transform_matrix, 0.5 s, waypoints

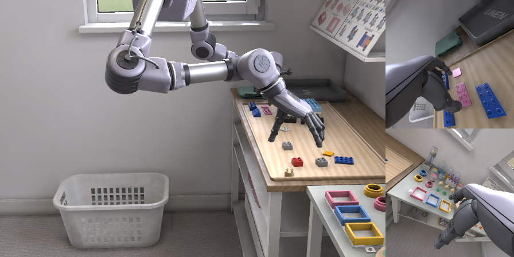R 397 -406 254, 0 0 -100, 100 0 0, 96, tips 15 -12 123, 26 105 124, 5 106 125, -16 106 122, -40 102 103. L 330 584 63, 0 0 -100, 35 -94 0, 48, tips 15 -4 124, 24 -89 125, 5 -44 75, -11 -41 66, -27 -37 59. Base. Camera 306 -1675 732, -13 93 -34, 99 13 -1
right matrix: 0.000 1.000 -0.001 0.397 1.000 0.000 0.000 -0.406 0.000 -0.001 -1.000 0.254; gripper: 0.096; thumb: 0.015 -0.012 0.123; index: 0.026 0.105 0.124; middle: 0.005 0.106 0.125; ring: -0.016 0.106 0.122; little: -0.040 0.102 0.103
left matrix: 0.937 0.350 -0.002 0.330 0.350 -0.937 0.000 0.584 -0.002 0.000 -1.000 0.063; gripper: 0.048; thumb: 0.015 -0.004 0.124; index: 0.024 -0.089 0.125; middle: 0.005 -0.044 0.075; ring: -0.011 -0.041 0.066; little: -0.027 -0.037 0.059
base: 0.000 0.000 0.000

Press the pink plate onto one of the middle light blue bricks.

right matrix: -0.001 1.000 0.000 0.397 1.000 0.001 0.000 -0.406 0.000 0.000 -1.000 0.254
left matrix: 0.934 0.357 -0.006 0.329 0.357 -0.934 0.003 0.584 -0.004 -0.005 -1.000 0.060; index: 0.025 -0.090 0.126; ring: -0.012 -0.041 0.066
base: 0.000 -0.001 0.000
